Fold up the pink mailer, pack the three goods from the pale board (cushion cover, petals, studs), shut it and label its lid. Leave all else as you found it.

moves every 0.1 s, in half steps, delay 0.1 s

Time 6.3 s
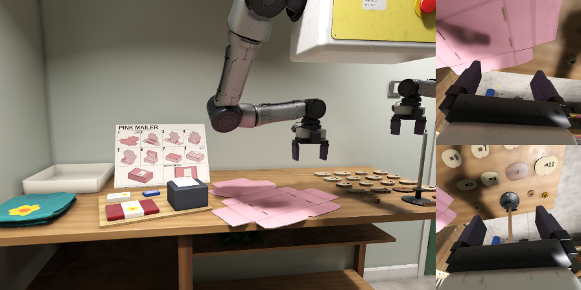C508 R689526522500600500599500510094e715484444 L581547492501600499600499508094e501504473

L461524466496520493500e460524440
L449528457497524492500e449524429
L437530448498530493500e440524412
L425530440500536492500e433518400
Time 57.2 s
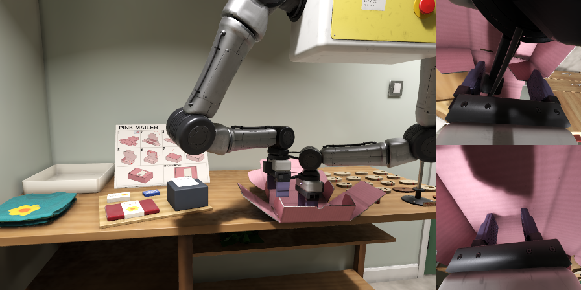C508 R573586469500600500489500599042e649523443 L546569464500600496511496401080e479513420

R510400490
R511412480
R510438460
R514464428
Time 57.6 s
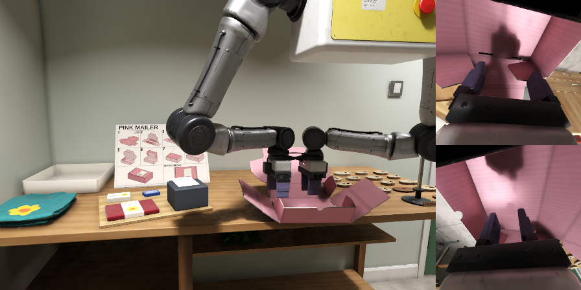C508 R575570468500600500489500599036e653522443 L546569464500600497511497401080e479513420

R518478406
R516492416
R511502445
R506512470
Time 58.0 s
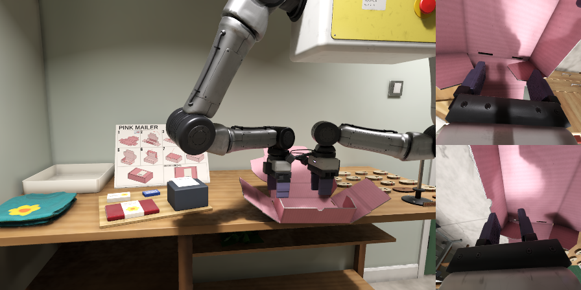C508 R578564451500600500489500599036e657522435 L546569464500600497511497401080e479513420

R504522484
R503546491
R501564499
R500560503
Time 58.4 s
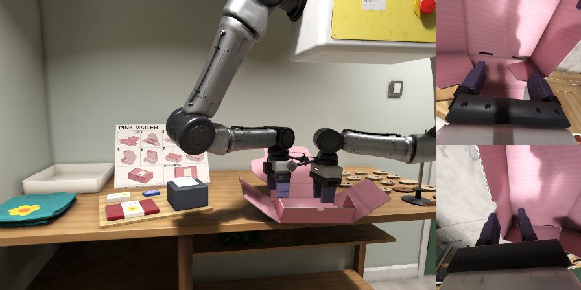C508 R578569448500600500489500599036e658522432 L546569464500600497511497401080e479513420

R500544506
R499534510503500500463
hold
L495524514
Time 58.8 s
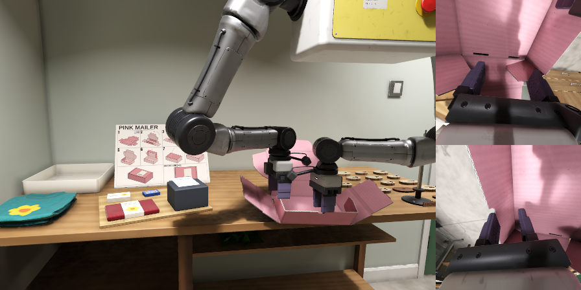C508 R578576447501600497489503599038e657522433 L547569461500600496511496401081e479513419

R499520518
hold
hold
hold
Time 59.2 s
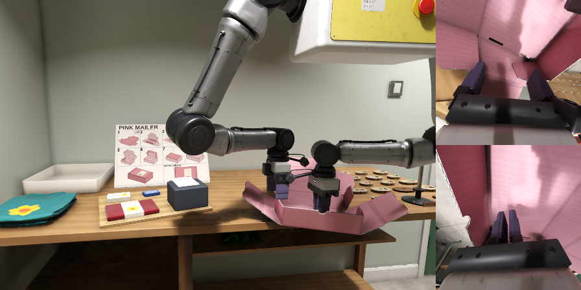C508 R578579450501600500489500599003e657523433 L546571464500600498511498401080e479514419

hold
L499506501506500500494
L500490497
L500472497503500500500
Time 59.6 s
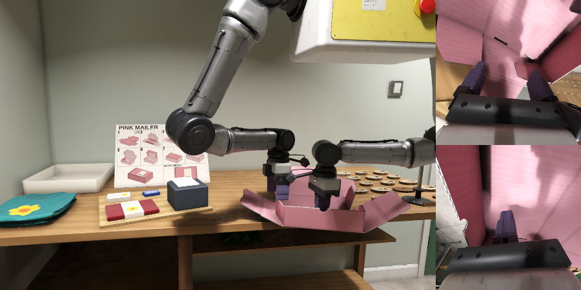C508 R578579449500600500489500599000e657522433 L546571464500600499511499401080e479513419

L497464506
L498466514
L496474524
L494478538
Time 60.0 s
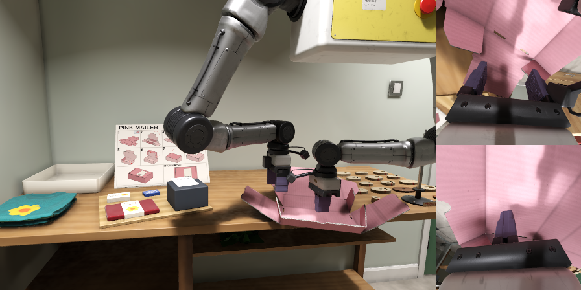C508 R578579449500600500489500599000e657522433 L546564465500600500511500401074e478513420

L489478567
L485478588
L486480584
L489486561
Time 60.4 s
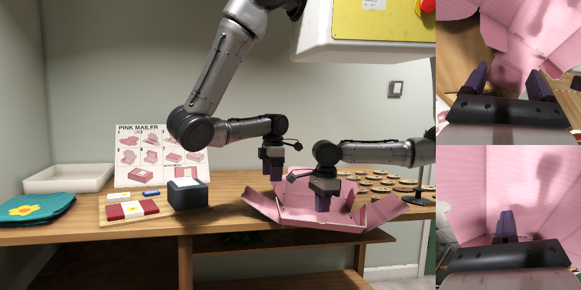C508 R578579449500600500489500599000e657522433 L544560477500600500511500401074e478512428

L495494531
hold
hold
hold
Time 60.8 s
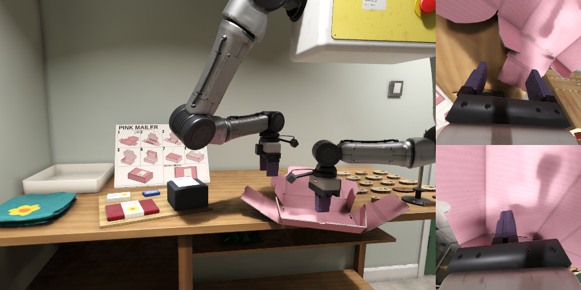C508 R578579449500600500489500599000e657522433 L543558485500600500511500401074e479512434

hold
R500486492500508500540 L511502491500506500476
R500472480500516500540 L525506482500514500500
R499468475499520501540 L542510471500522500500
R499470475500520500540 L553512465500528500500
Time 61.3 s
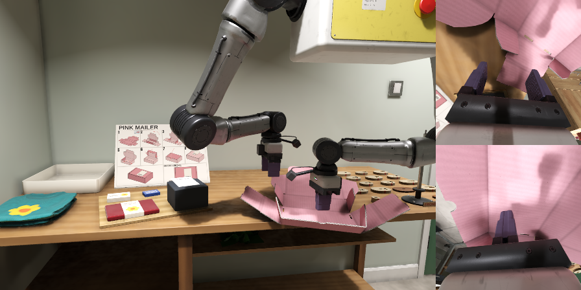C508 R578576447500600500494500600000e657522430 L545558484500600500507500400070e480512434

R498476479500520500540 L559512462500530500500
R497480475500518500540 L557514460500530500500
R498486473500516500540 L554522461500530500500
R495490470500516500540 L550532465500528500500
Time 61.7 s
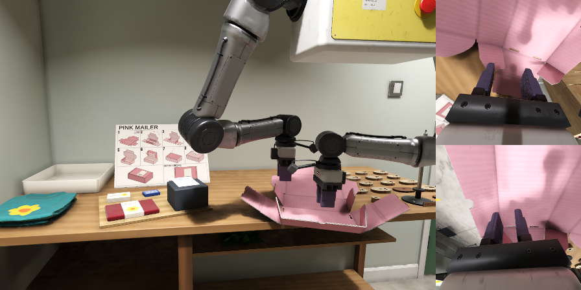C508 R577571442500600500508500600030e657522424 L556561476500600500486500401050e485515435

R495494468500518500536 L539546471500518500500
R493496461500518500500 L526556475
R495496462500516500500 L518564478
R496500469500514500500 L514568483
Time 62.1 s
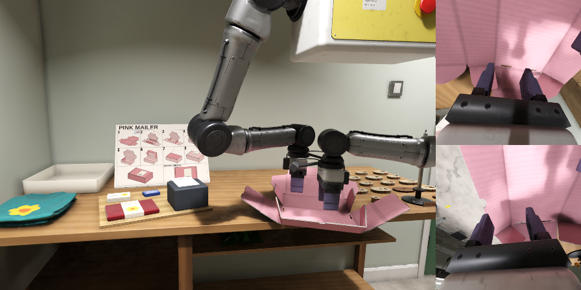C508 R576569436500600500520500598066e656522417 L564569470500600500473500404050e491517434

R498510484500510500500 L510564490
R498522496 L506556494
R500536500 L503540497
R500548500 L500528500
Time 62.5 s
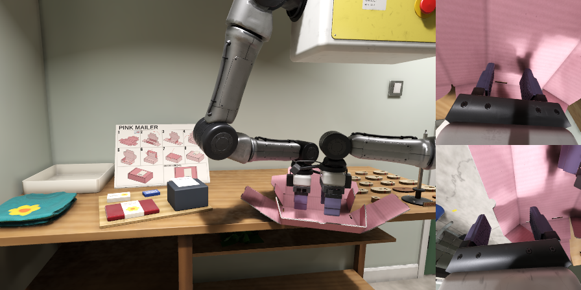C508 R576571431500600500527500596075e655521413 L567582467500600500473500404050e495519432

R500554500 L500520500
R500552500 L500516500
R500542500 L500512500
R501530501500500500491 L499514501
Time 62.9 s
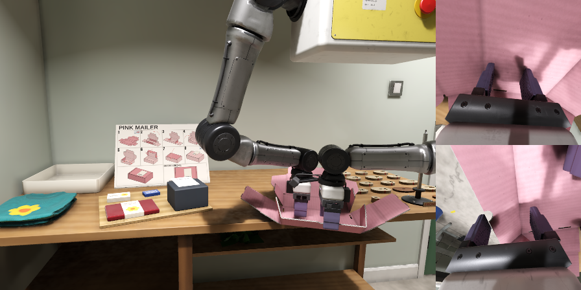C508 R576581431500600500527500596075e655521414 L567587467500600500473500404050e496519431

R502512504
R503500508500500500479
R502488510
R505484513500500500476
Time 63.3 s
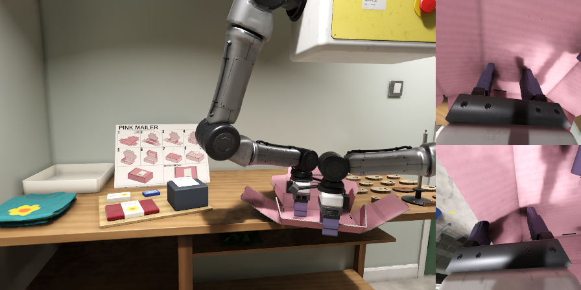C508 R576584432500600500527500596063e654521415 L567587467500600500473500404050e496519431

R506482514
R507480515500500500475
R506482517
R506486517501500499478
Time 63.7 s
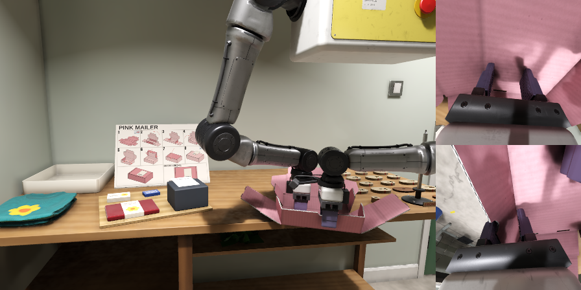C508 R576581433500600500527500596030e655521415 L567587467500600500473500404050e496519432

R505490515
R505494513500500500500
R503496508
hold
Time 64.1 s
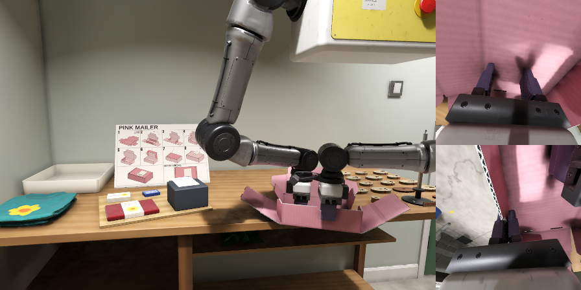C508 R577579436500600500527500596006e656522417 L567587467500600500473500404050e496519432

hold
R503498506
R503498506500500500503
R502498507500500500494
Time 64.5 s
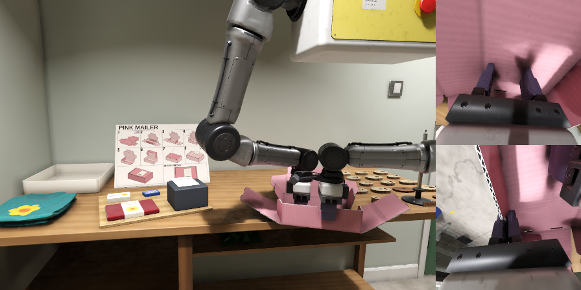C508 R577579436500600500527500596006e656521417 L567587467500600500474500404050e496519432

hold
hold
hold
hold
